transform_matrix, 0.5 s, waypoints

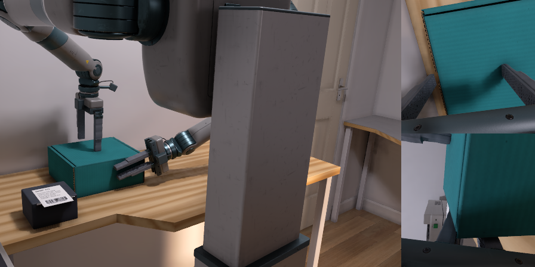R 470 -17 67, 11 96 -26, -3 -25 -97, 26. L 657 -2 122, 5 0 -100, -100 4 -5, 128. Base. Camera -571 583 547, 71 -65 -27, -66 -75 6
right matrix: 0.993 -0.027 0.111 0.470 -0.115 -0.254 0.961 -0.017 0.002 -0.967 -0.255 0.067; gripper: 0.026
left matrix: -0.044 -0.998 0.048 0.657 -0.999 0.044 -0.003 -0.002 0.001 -0.048 -0.999 0.122; gripper: 0.128
base: 0.000 0.000 0.000

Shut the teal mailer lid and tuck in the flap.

right matrix: 0.993 -0.027 0.111 0.470 -0.115 -0.253 0.961 -0.017 0.002 -0.967 -0.255 0.067
left matrix: -0.045 -0.998 0.053 0.657 -0.999 0.045 -0.004 -0.003 0.001 -0.053 -0.999 0.133
